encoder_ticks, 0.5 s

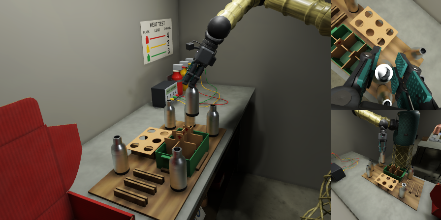R joints 129 56 50 126 74 61 72, 703 -256 294, 50 1 -87, 1 -100 0, 30. Torso joints 700. Camera 736 672 555, 7 -92 -39, -100 -5 -6
3512,2691,2618,3480,2886,2738,2863,30,700

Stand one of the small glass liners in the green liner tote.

3504,2596,2661,3463,2937,2712,2856,21,700
